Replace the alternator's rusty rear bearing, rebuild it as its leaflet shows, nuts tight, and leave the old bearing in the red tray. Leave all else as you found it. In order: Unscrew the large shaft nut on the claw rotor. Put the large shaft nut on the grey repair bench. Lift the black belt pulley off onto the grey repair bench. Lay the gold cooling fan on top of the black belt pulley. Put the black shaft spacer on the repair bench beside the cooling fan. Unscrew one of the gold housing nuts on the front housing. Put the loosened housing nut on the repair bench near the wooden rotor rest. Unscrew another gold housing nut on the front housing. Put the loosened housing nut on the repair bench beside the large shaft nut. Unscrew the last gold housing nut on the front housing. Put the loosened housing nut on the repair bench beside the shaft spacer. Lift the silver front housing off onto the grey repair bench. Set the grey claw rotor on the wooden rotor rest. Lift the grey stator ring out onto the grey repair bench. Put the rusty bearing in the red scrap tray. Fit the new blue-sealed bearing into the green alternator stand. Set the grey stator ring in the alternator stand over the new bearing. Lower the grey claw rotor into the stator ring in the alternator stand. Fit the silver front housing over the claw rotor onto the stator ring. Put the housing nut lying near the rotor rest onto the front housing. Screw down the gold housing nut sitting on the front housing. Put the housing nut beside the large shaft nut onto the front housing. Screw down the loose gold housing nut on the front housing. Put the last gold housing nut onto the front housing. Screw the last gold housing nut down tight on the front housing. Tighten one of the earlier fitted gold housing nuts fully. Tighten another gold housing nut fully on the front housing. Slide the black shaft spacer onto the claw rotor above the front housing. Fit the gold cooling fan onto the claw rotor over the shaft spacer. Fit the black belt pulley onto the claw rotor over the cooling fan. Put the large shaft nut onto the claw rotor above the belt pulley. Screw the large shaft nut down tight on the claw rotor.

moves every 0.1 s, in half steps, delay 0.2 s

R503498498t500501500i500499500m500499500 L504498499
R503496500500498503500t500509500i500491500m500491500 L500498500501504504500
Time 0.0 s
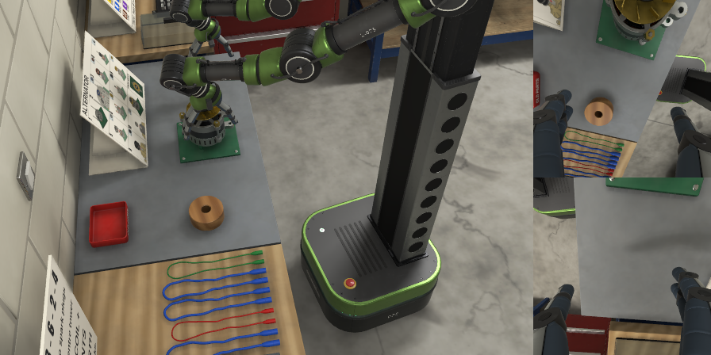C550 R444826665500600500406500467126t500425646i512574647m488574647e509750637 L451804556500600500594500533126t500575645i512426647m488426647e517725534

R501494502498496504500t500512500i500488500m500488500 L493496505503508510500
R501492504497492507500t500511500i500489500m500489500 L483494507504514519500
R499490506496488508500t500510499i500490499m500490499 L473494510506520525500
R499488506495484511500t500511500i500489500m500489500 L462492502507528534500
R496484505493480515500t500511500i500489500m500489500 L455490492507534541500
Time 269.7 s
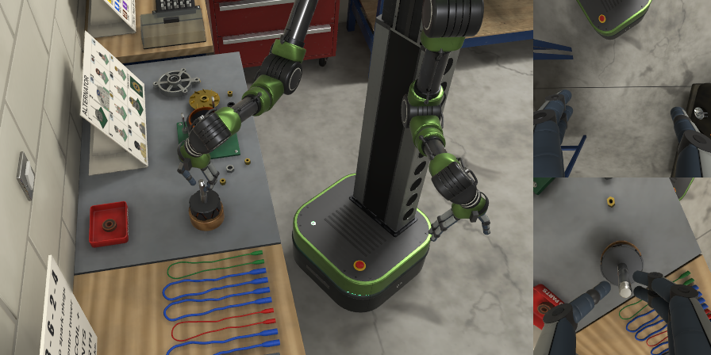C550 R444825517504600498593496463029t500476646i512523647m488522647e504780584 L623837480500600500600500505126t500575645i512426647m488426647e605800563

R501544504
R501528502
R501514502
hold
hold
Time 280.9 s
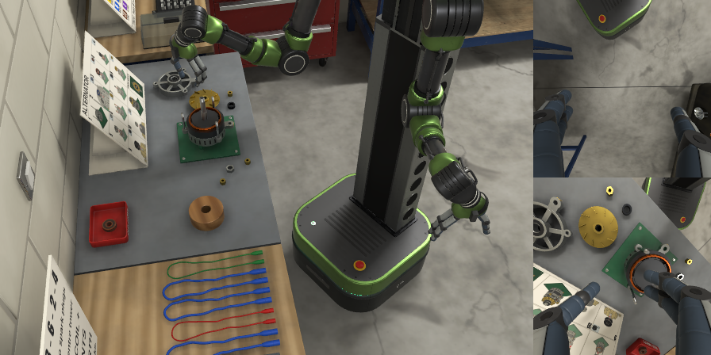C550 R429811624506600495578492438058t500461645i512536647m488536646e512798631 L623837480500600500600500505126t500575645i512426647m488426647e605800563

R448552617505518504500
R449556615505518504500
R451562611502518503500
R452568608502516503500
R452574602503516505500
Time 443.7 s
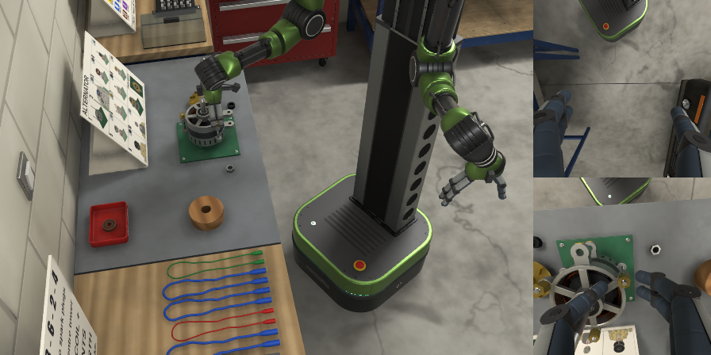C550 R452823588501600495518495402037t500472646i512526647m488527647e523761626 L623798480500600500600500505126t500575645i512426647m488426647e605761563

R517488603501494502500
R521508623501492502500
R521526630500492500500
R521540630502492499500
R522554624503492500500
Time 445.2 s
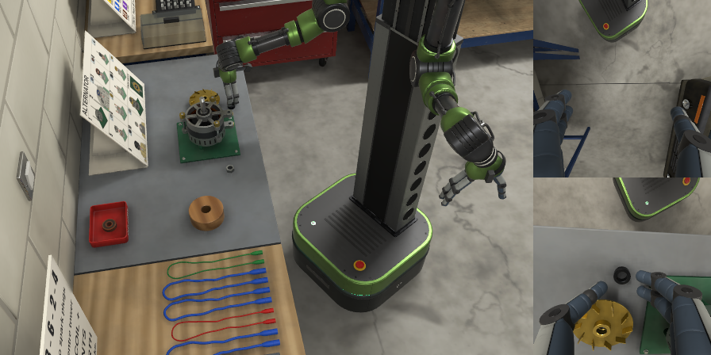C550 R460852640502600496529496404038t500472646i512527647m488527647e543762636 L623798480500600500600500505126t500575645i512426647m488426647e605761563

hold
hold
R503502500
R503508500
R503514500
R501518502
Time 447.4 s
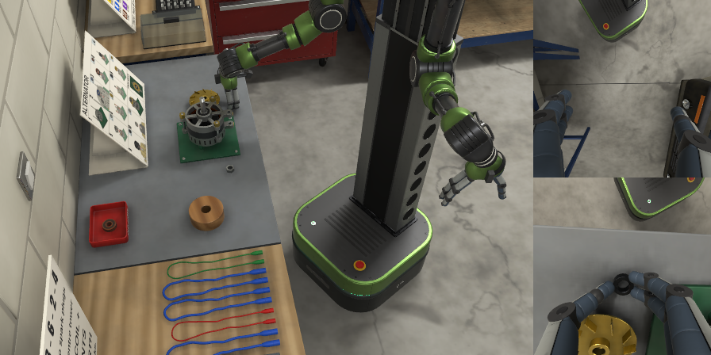C550 R460857640501600497529496404019t500481645i512517646m488518647e541762636 L623798480500600500600500505126t500575645i512426647m488426647e605761563

R500464500
R499442496
R496420488
R489398478500498500500
R483388466
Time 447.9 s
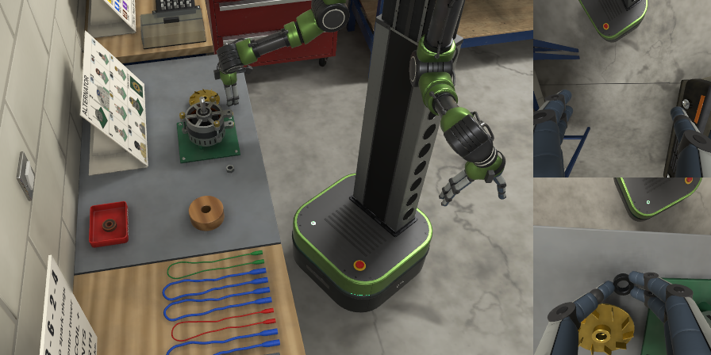C550 R460849639501600497529496404019t500481645i512517646m488518647e544762637 L623798480500600500600500505126t500575645i512426647m488426647e605761563

R478384452500496500500
R472388439500496500500
R466394428499494498500
R462402419499494498500
R458408412499494498500
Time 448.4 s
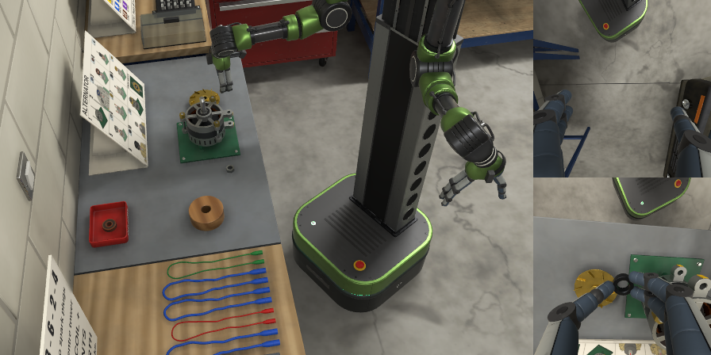C550 R455825629501600497532497405019t500481645i512517646m488518647e542762637 L623798480500600500600500505126t500575645i512426647m488426647e605761563

R456420406500494500500
R455430405500494500500
R457446408500494500500
R461464417497494500500
R470486438
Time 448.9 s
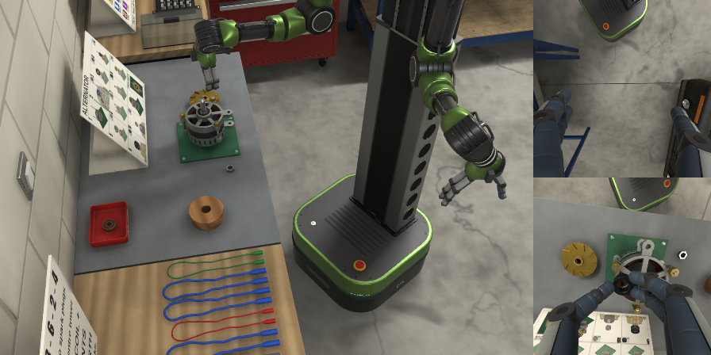C550 R445809609501600498536497407019t500481645i512517646m488518647e528762632 L623798480500600500600500505126t500575645i512426647m488426647e605761563

R482506461
R492514481500498500500
hold
hold
hold
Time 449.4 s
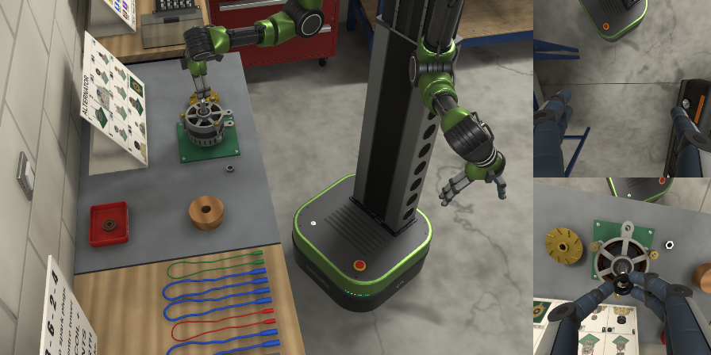C550 R441809600502600497538497408019t500481645i512517646m488518647e522761627 L623798480500600500600500505126t500575645i512426647m488426647e605761563

hold
R503502500
R503504498
R503508498
R503514500
R501522502
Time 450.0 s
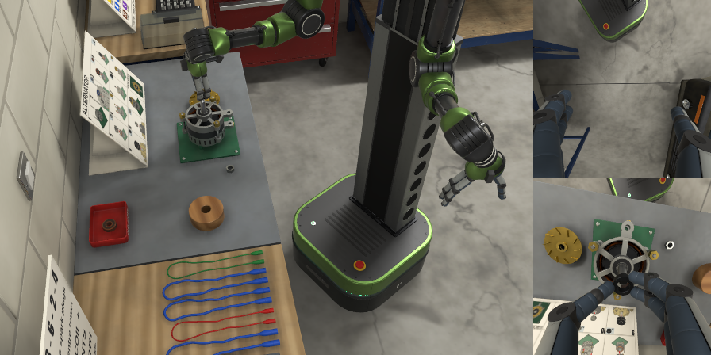C550 R441810600501600497538497408019t500481645i512517646m488518647e522761627 L623798480500600500600500505126t500575645i512426647m488426647e605761563

R501534502
R501548502
R501558502
R501556502
R501546502
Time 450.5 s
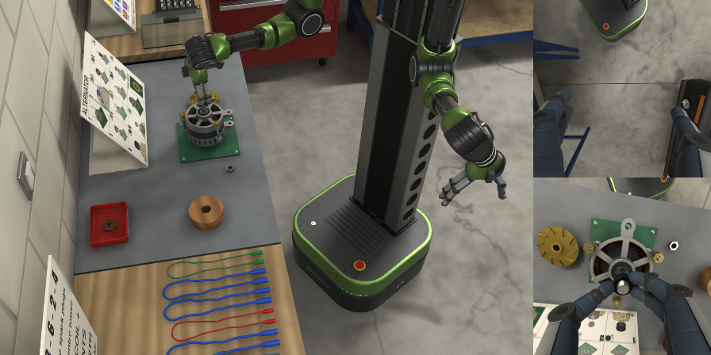C550 R441818600502600497538497408019t500481645i512517646m488517647e522761628 L623798480500600500600500505126t500575645i512426647m488426647e605761563

R503532500
R503520500t500507498i500494498m500493498
Rt500502499i500498499m500498499
Rt500499500i500501500m500501500
R501500502t500498500i500502500m500502500
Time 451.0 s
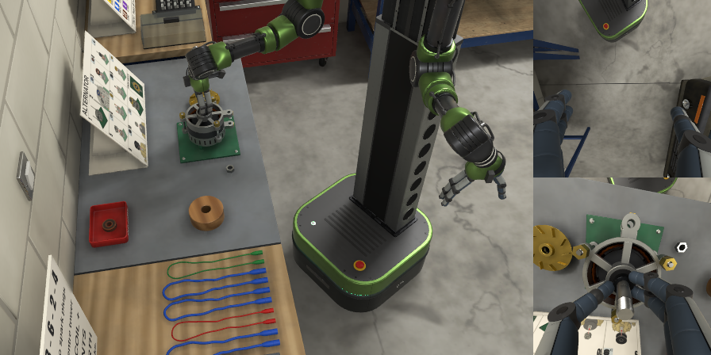C550 R441825600501600497538497408020t500481645i512517646m488518647e522761627 L623798480500600500600500505126t500575645i512426647m488426647e605761563

R501500502500502500500t500497500i500503500m500503500
Rt500496500i500504500m500504500
Rt500494500i500506500m500506500
Rt500496500
hold
R501492502t500493500i500508500m500507500
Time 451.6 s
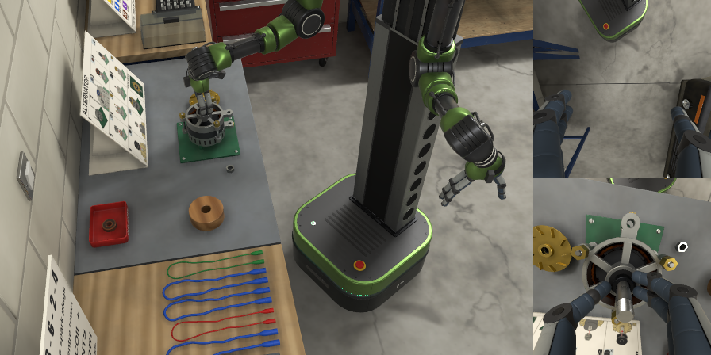C550 R441825600501600497537497407032t500475645i512523646m488523647e522761627 L623798480500600500600500505126t500575645i512426647m488426647e605761563

R501480502t500485500i500515500m500515500
R501462502t500478500i500522500m500522500
R501440502t500474500i500526500m500526500
R501426502t500473500i500528500m500528500
R501424502t500479500i500522500m500522499
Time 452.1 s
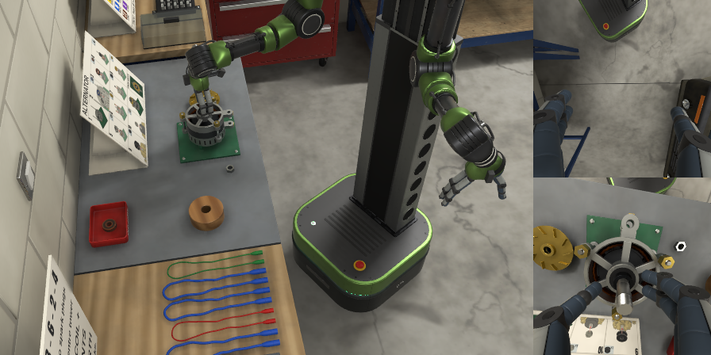C550 R441821600501600497537497407068t500456646i512542647m488542647e522761628 L623798480500600500600500505126t500575645i512426647m488426647e605761563

R500434514500502500500i500513499
R498446536500504500500
R496460564500510500500
R493476593500514500500
R491498612503518500500
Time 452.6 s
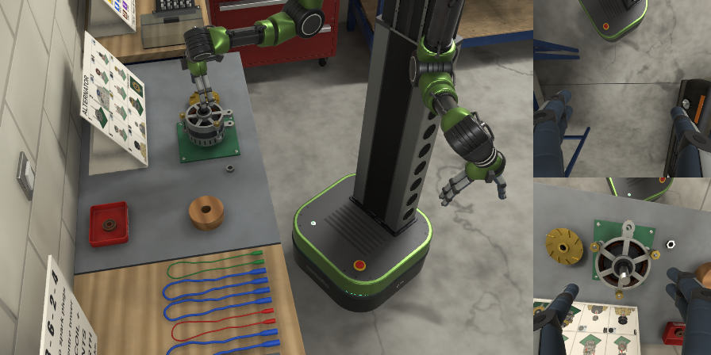C550 R440807603501600497536497407119t500431646i512567647m488567647e522761629 L623798480500600500600500505126t500575645i512426647m488426647e605761563

R488518621503518500500
R490542620503518500500
R491562612503518500500
R493582598503516500500
R493598583503512500500
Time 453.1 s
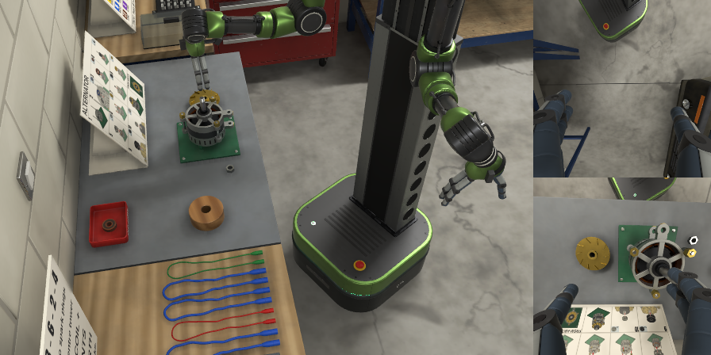C550 R438810626501600497524497403119t500431646i512568646m488567647e525762633 L623798480500600500600500505126t500575645i512426647m488426647e605761563

R496610567501510502500
R496618550501508502500
R500616534
R501606522
R503586510501502502500
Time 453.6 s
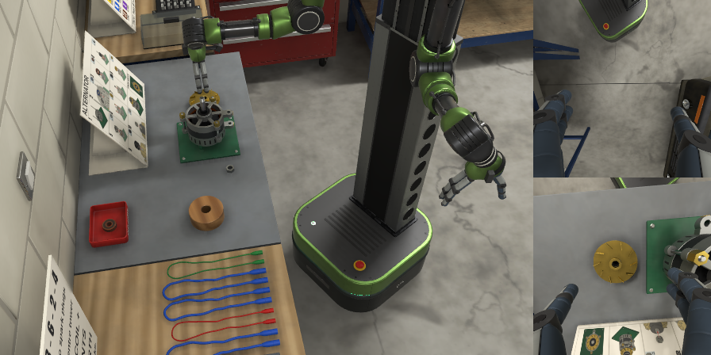C550 R436832642501600498515498401119t500431646i512568646m488567647e523761634 L623798480500600500600500505126t500575645i512426647m488426647e605761563

R501562504
R503540500
R503520500
hold
hold
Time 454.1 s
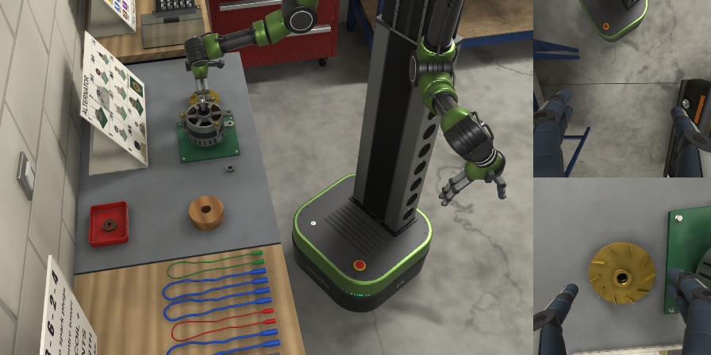C550 R436847644501600499514499401119t500431646i512568646m488567647e519761634 L623798480500600500600500505126t500575645i512426647m488426647e605761563

R501498502
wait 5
R502498499
hold
hold
R501498502
hold
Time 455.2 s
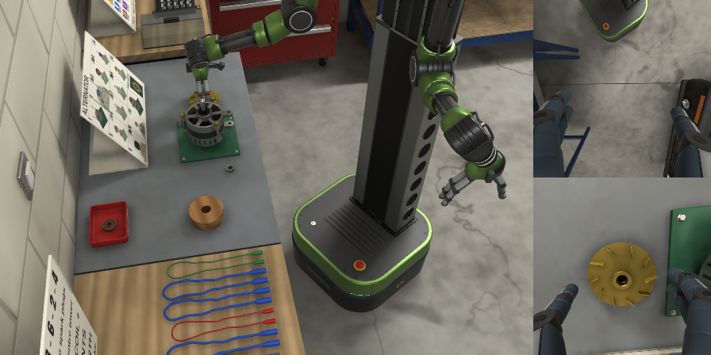C550 R436848643500600499514499401119t500431646i512568646m488567647e519761634 L623798480500600500600500505126t500575645i512426647m488426647e605761563

hold
R502502503
R501506504
R501514504
R501520502
R503530500
R503534500
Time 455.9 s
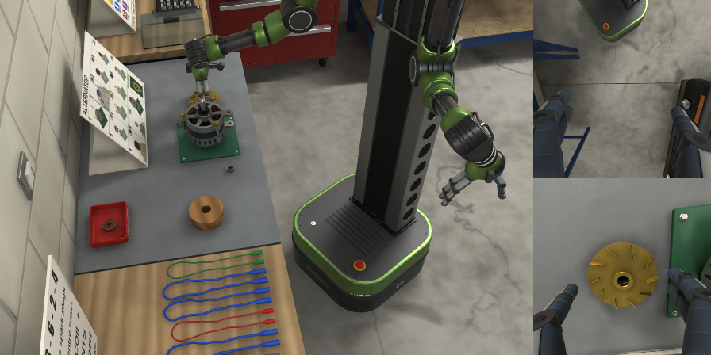C550 R436849644500600499514499401119t500431646i512568646m488567647e518761634 L623798480500600500600500505126t500575645i512426647m488426647e605761563

R503530500
R500522500t500504500i500495500m500496500
Rt500505500m500495500
R501506502500498500500i500495500m500495500
R503502500500500500500t500504500i500495500m500495500
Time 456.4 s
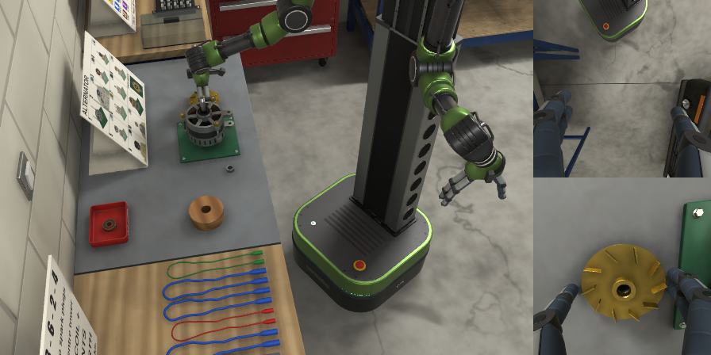C550 R436855644500600499514499401115t500433646i512565647m488565647e515760634 L623798480500600500600500505126t500575645i512426647m488426647e605761563

Rt500504500i500495500m500495500
Rt500504500i500495500m500499500
Rt500504500i500495500m500501500
Rt500502500i500498500m500498500
Rt500505501i500496501m500494501
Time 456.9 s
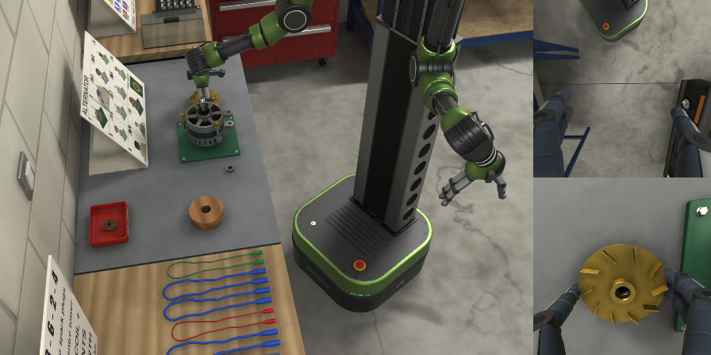C550 R436856644500600499514499401102t500439645i512559646m488559647e515760634 L623798480500600500600500505126t500575645i512426647m488426647e605761563

Rt500508501i500493501m500492501
Rm500494501
Rt500509501i500492501m500493501
Rt500508501
R501490502
R501478502
R502458499
R503438498
R504412492
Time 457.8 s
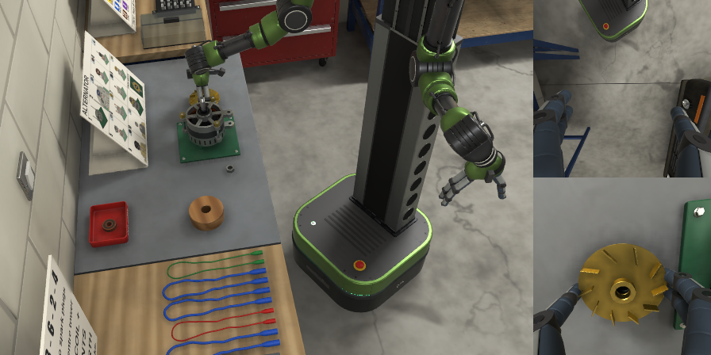C550 R436853644500600499514499401100t500441646i512558646m488558647e516760634 L623798480500600500600500505126t500575645i512426647m488426647e605761563

R504390485
R505376472
R505370459
R507374444
R509382430
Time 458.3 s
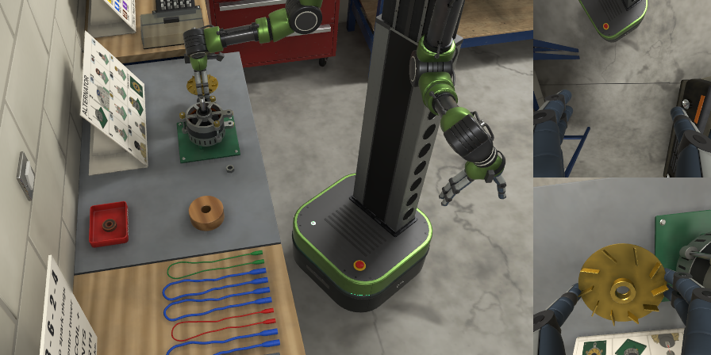C550 R437831640500600499514499401100t500441646i512558646m488558647e524762634 L623798480500600500600500505126t500575645i512426647m488426647e605761563

R513394415
R513408400
R513426388
R514446378
R515474379500498500500
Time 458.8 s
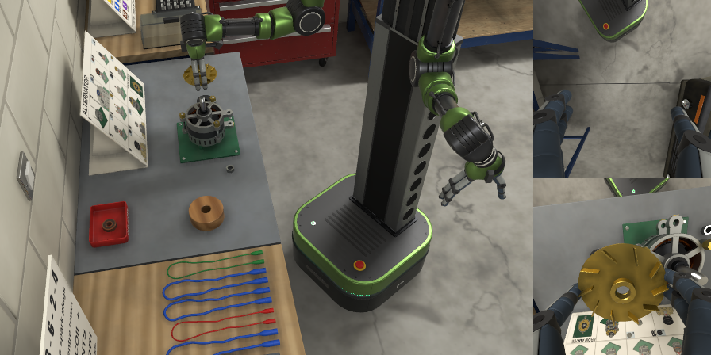C550 R439810621500600499514499401100t500441646i512558646m488558647e523761631 L623798480500600500600500505126t500575645i512426647m488426647e605761563

R514504392
R512526420
R506534454
R503530480
hold
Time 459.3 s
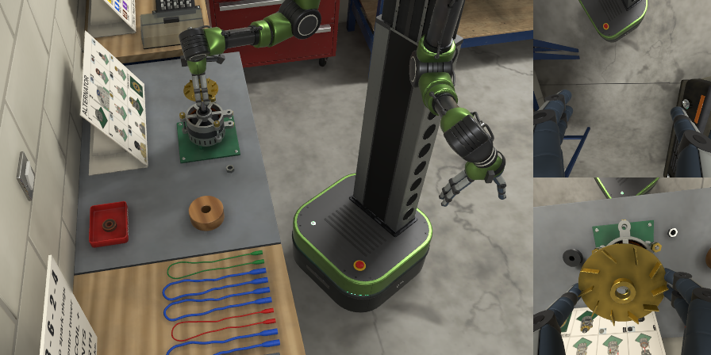C550 R441810601500600500515500401100t500441646i512558646m488558647e519760626 L623798480500600500600500505126t500575645i512426647m488426647e605761563

R502506499
hold
hold
hold
R503500500
R503504500
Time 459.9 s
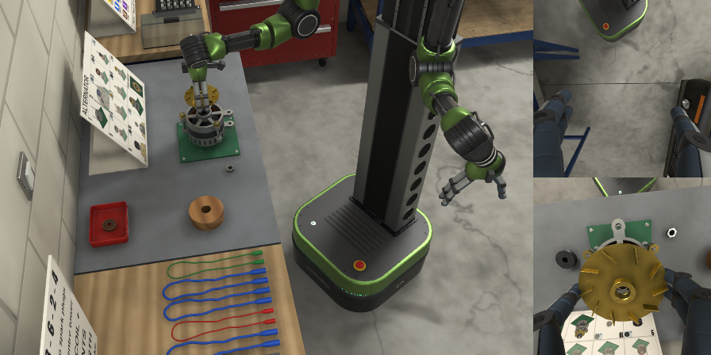C550 R441812600500600499515499401100t500441646i512558646m488558647e519760626 L623798480500600500600500505126t500575645i512426647m488426647e605761563

R503510500
R501516502
R501530502
R501542502
R501550502
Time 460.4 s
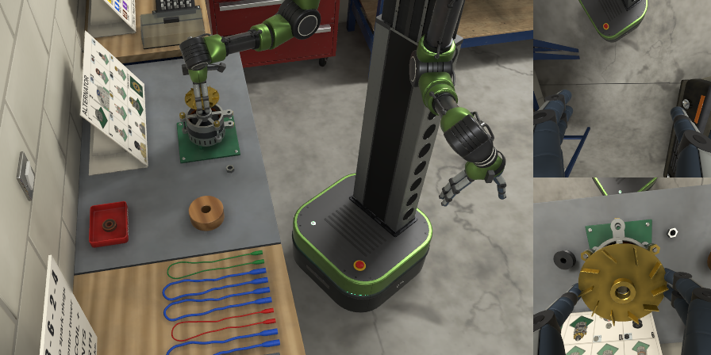C550 R441816600500600499515499401100t500441646i512558646m488558647e519760626 L623798480500600500600500505126t500575645i512426647m488426647e605761563

R501550502
R503538500
R503524500t500506501i500494501m500496500
R502512499498502501500t500502500i500498500m500499500
Rt500499500i500501500m500501500
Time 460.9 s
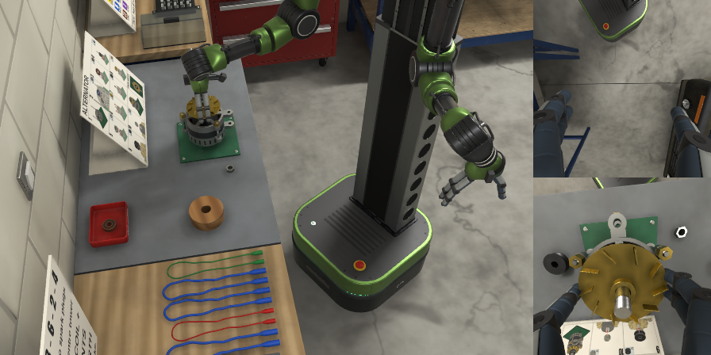C550 R441825600500600499515499401100t500440645i512558647m488558647e518760625 L623798480500600500600500505126t500575645i512426647m488426647e605761563

R501500502t500498500i500502500m500502500
Rt500497500i500504500m500504500
Rt500497500i500505500m500505500
Rt500493500i500508500m500507500
Rt500495500i500507500m500506500
hold
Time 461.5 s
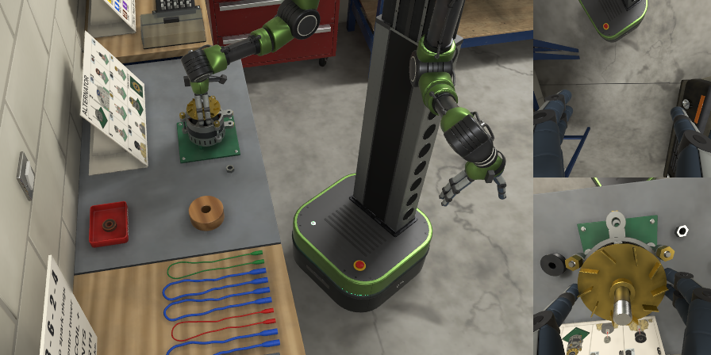C550 R441826600500600499514499401110t500435645i512562647m488563647e518760625 L623798480500600500600500505126t500575645i512426647m488426647e605761563

R503496500
R503484500
R501468502
R501446502
R501428502t500506500i500495500m500495500
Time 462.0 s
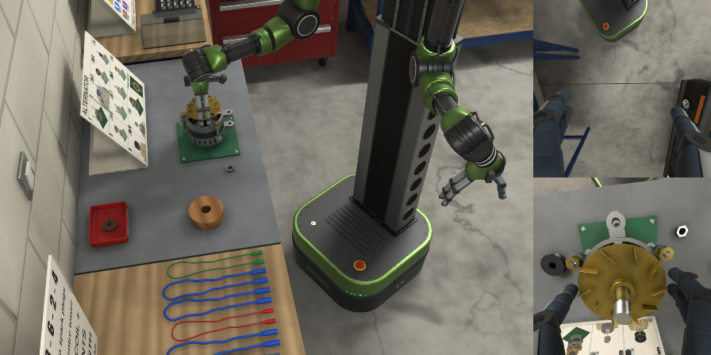C550 R441824600500600499514499401120t500431645i512568646m488568647e519760626 L623798480500600500600500505126t500575645i512426647m488426647e605761563

R501422502500498500500t500513500i500488500m500488500
R500426507500496500500t500513500i500488500m500488500
R500440527t500512500i500488500m500489500
R497454554t500513500i500488500m500488500
R494472585499498498500t500512500i500488500m500488500
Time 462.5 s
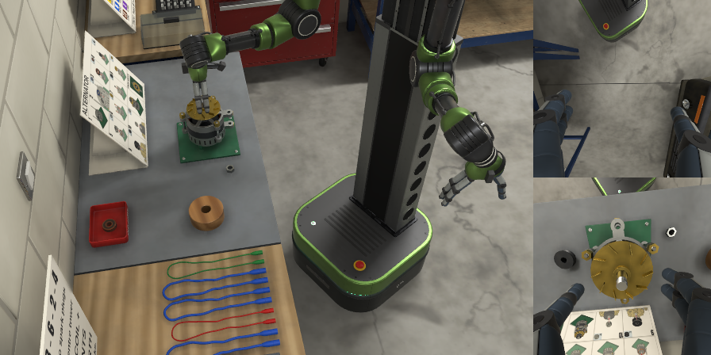C550 R441810600499600499516499401096t500443645i512557647m488557647e519760626 L623798480500600500600500505126t500575645i512426647m488426647e605761563

R490490610499494498500t500505500i500495500m500490500
R489516623499492498500t500504500i500495500m500495500
R490538625500492500500t500503500i500498500m500499500
R492562616500492500500t500507500i500495500m500498500
R492580603501492502500t500502500i500499500m500499500
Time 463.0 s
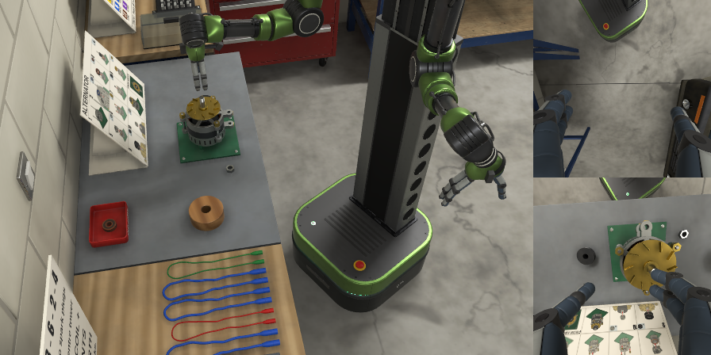C550 R439807620501600497519497402072t500455645i512545647m488543647e524762632 L623798480500600500600500505126t500575645i512426647m488426647e605761563

R494600588t500499500i500498500
R495612572501496502500
R497622554
R499624537500496500500
R500616524
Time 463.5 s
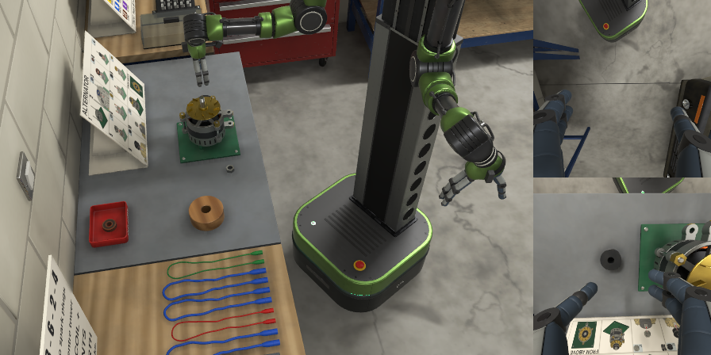C550 R437826640501600497524497403068t500457645i512542647m488543647e525762634 L623798480500600500600500505126t500575645i512426647m488426647e605761563

R500600514
R503576508
R501552502
R503528500
hold
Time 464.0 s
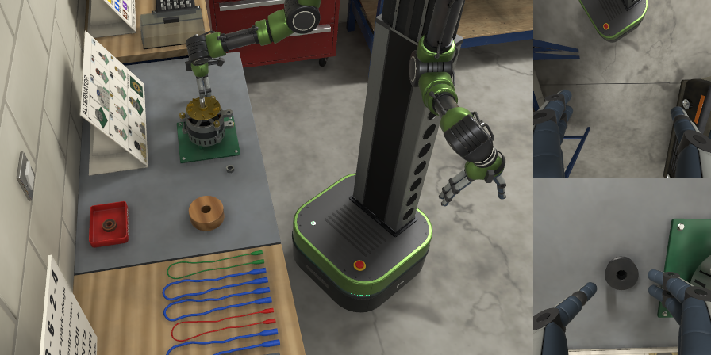C550 R436848644502600497525497403068t500457645i512542647m488543647e520761634 L623798480500600500600500505126t500575645i512426647m488426647e605761563

hold
hold
R501502502
R500506503
R500512503
R500516503
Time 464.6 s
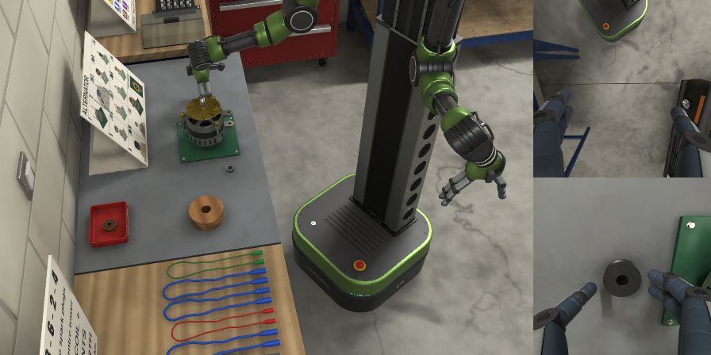C550 R437851644501600497525497403068t500457645i512542647m488543647e519761634 L623798480500600500600500505126t500575645i512426647m488426647e605761563

R501522502
R503524500
R503522500
R503516500t500504500i500496500m500496500
Rt500505500i500495500m500495500
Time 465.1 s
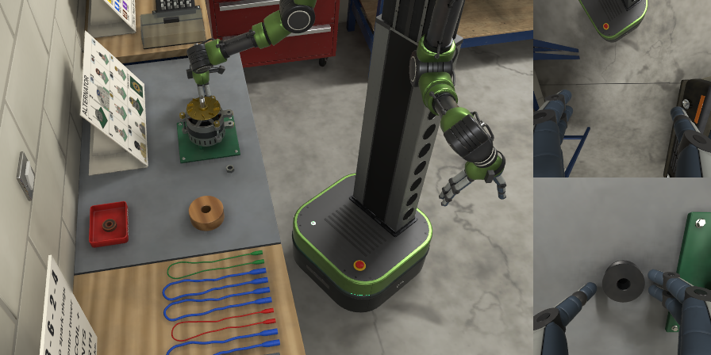C550 R436855644501600497525497403068t500457645i512542647m488543647e517760634 L623798480500600500600500505126t500575645i512426647m488426647e605761563

R501504502501502502500t500505500i500495500m500495500
Rt500505500i500495500m500495500
R500500500500500500500t500505500i500495500m500495500
Rt500505500i500495500m500495500
R502498499498500501500t500505500i500495500m500495500
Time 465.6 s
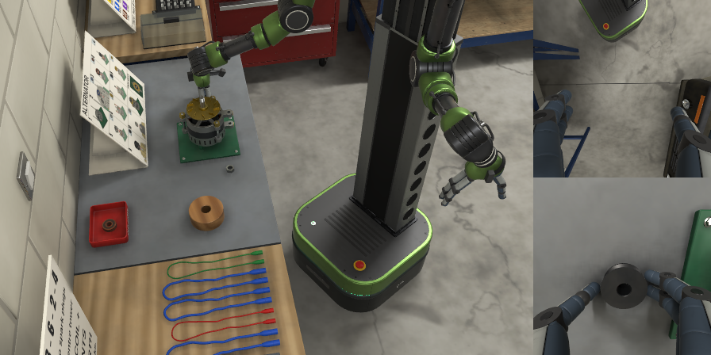C550 R436857644501600498524498403056t500463645i512536647m488537647e516760634 L623798480500600500600500505126t500575645i512426647m488426647e605761563

R503498500t500505500i500495500m500495500
Rt500505500i500495500m500495500
Rt500502500i500498500m500498500
Rt500508498i500494498m500493498
Rt500515496i500489497m500489497
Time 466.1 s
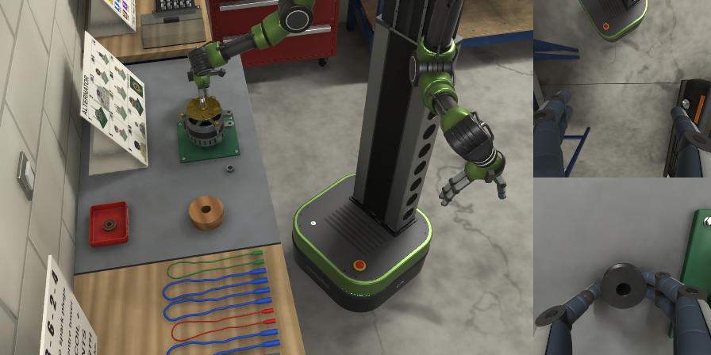C550 R436857644500600497524497403046t500468646i512531647m488532647e517760634 L623798480500600500600500505126t500575645i512426647m488426647e605761563

Rt500517495i500488497m500487497
Rt500517495i500487497m500487497
hold
R500490500t500515496
R500478500m500486497
